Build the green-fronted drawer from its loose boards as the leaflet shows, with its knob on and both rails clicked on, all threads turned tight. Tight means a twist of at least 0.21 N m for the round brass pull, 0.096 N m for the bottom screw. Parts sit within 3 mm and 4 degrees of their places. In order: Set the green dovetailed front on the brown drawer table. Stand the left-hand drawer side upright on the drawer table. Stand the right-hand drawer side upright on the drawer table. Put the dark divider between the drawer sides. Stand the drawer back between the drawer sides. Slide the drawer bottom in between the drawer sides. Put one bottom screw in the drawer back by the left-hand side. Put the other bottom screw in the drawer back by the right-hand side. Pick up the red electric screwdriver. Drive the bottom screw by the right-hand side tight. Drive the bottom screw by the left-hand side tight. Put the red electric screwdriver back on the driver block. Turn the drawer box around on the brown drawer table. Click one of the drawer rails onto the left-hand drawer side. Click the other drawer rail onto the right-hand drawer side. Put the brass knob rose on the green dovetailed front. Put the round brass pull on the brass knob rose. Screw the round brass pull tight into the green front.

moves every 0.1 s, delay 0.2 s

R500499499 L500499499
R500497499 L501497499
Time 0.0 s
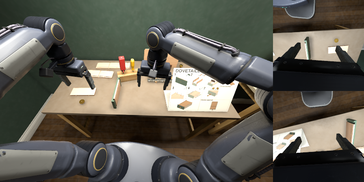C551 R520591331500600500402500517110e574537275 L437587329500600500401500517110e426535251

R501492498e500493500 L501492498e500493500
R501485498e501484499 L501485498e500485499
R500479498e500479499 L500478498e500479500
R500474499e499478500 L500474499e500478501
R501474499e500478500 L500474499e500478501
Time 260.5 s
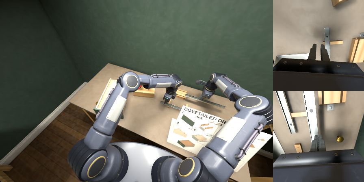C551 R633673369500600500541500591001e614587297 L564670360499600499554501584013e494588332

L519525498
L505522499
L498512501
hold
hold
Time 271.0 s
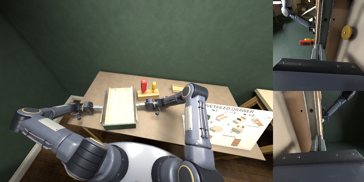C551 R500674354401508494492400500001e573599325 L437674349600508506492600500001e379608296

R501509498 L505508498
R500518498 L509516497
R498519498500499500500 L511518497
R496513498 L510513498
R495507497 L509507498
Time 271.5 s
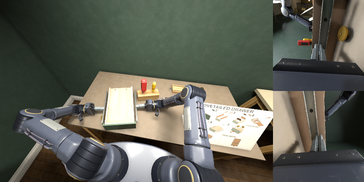C551 R499679354401508493492400500001e572604326 L440679349600508506493600500001e379613297

R495503498 L507503499
R496500499 L506500500
R497499499 L505499500
R497499499 L505499499
R495499498 L507499499
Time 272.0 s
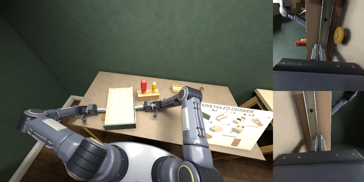C551 R497682353401508493492400500001e571606327 L443682349600508507492600500001e380614298

R494499498 L507499499
R493499498 L509498499
hold
L508498499
hold
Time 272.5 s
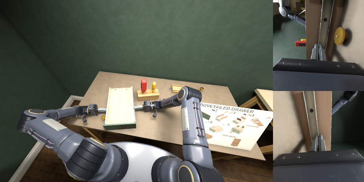C551 R496682353401508493492400500001e570606327 L444682349599508507492600499001e380614298

hold
R497498498 L505498499
R500498499500500500511 L503498499500500499511
R501498499 L502498499
hold
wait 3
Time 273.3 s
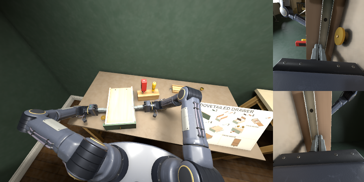C551 R496681353401508493492400500007e571606327 L444682349600507507493600499001e380615298

R502500499 L499499499
R511499499 L491498498
R520498500 L482498497
R516498500 L486498498
hold
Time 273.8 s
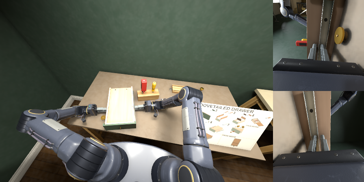C551 R499681353401508493492400500012e571606327 L441681349600507507493600499012e380614298

hold
hold
R503487499 L497487499
R507474500 L494474498500500501540
R511461501501501499500 L491462498498498503540
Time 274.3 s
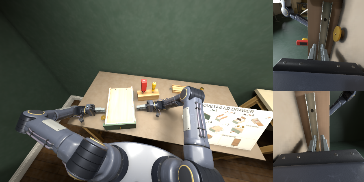C551 R502681353401508493492400500012e573605326 L439681349600507507493600499012e379614297

R515456503503503498538 L492459498495495505540
R520454510507510494500e516448480 L495471497489489509537
R526458516510516489500 L500489496484484513500
R529461520513520487500 L502501496482482515500
R530465522513521486500 L502504496482482516500
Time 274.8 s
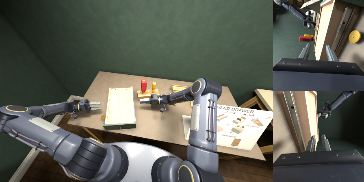C551 R509660357401515505485401494026e578585320 L435665348597519517483598486055e379594291

R532466523513522484500 L501505496482481517500
R534468521512522484500 L501505495482481516500
R537471520510522484500 L501505494482482516500
R540473519509523483500 L501505494482482516500
R542473518507523482500 L500505493482482516500
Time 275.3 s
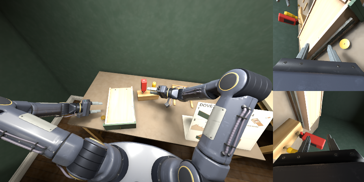C551 R526642369419535547453413485050e582557301 L435668346577554535469579447056e387570286

R546474517505524482500 L500504492481481517500
R548476514503524482500 L500504491481482516500
R550478511501524482500 L500503491482482516500
R547481507498522484500 L499503492483483515500e537479514
R545483504496521486500 L500502492485484514500e536483515
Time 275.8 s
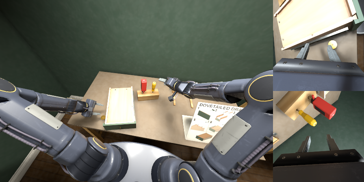C551 R553628379466551579423437508050e579540279 L435671342541586530475542412056e408550290

R545483502494520487500 L500502492485485513500e538486518
R545484500492520489500 L500501492485485513500e540488520
R547485498490520490500 L500503492485484513500e541493523
R550487495486521490500 L500511491485485513500e541501531
R553489491482521492500 L500520492487487511500
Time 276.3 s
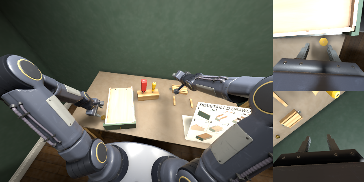C551 R574621379504563577420456540050e570535273 L435672339515598514493515401056e423544297

R552492487478520497500 L500523495492492507500
R549496483476517501500 L500520498
R542502480475513506500 L500512498
R537508478474509511500
R531516479475504516500
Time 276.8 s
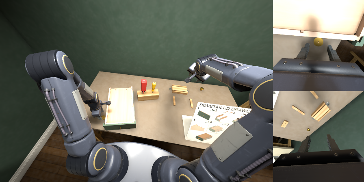C551 R600617373529585543437484576050e572536274 L434682336501600500507500400056e438548312

R526521481477501518500
R519519484482500516500
R513515487487499513500
R506508492493499508500
R502502497
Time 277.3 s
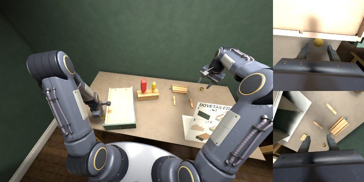C551 R614626363504600504443499582050e583547288 L434682336501600500507500400056e437549313

hold
hold
hold
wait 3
R499500498
hold
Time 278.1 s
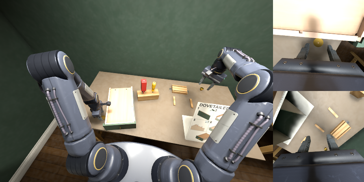C551 R615627363500600500442500582050e586551291 L434682336501600500507500400056e437549313

R500499499
hold
L499503500
L499509500
L500514500
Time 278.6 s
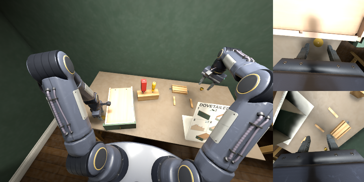C551 R615627363500600500442500582050e586551291 L434682336501600500507500400056e437549313

L500515499500500501500
L499515499
L499515499
L499512499501500500460
L500505499501500500460
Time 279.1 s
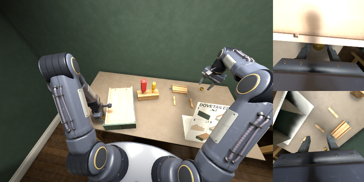C551 R615627363500600500442500582050e586551291 L434690336500600499507500400056e437554319

L500500499500500500460
L500499499500500500460
L500499499500500500464
hold
hold
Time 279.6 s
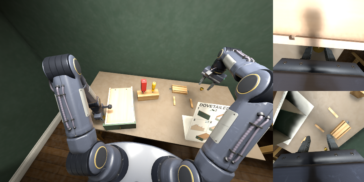C551 R615627362500600500442500582050e586551291 L434692336500600500507500400036e437557321

hold
L500500500
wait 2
L498491499
L496483499
L494476499
L493474498
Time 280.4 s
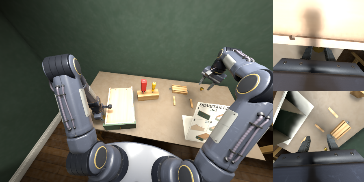C551 R615627362500600500442500582050e586551291 L434690336500600500507500400036e437554318

L494476498
L495482499
L497489499
hold
hold
